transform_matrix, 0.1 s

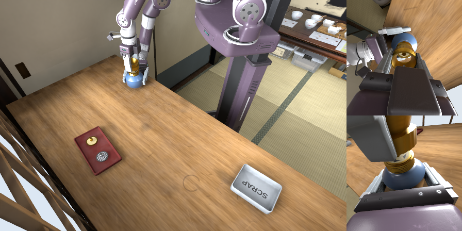R 483 11 29, 34 90 -28, 93 -36 -1, 93. L 480 2 116, 1 0 -100, 59 81 0, 59. Camera 489 857 694, -17 -64 -75, -97 22 2
right matrix: 0.112 0.933 0.342 0.483 0.256 -0.360 0.897 0.011 0.960 -0.013 -0.279 0.029; gripper: 0.093
left matrix: -0.807 0.590 0.006 0.480 0.590 0.807 -0.003 0.002 -0.006 0.001 -1.000 0.116; gripper: 0.059

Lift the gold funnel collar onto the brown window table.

right matrix: 0.113 0.932 0.343 0.483 0.256 -0.361 0.897 0.011 0.960 -0.013 -0.279 0.029; gripper: 0.083
left matrix: -0.778 0.628 0.005 0.485 0.628 0.778 -0.003 0.010 -0.006 0.001 -1.000 0.134; gripper: 0.049
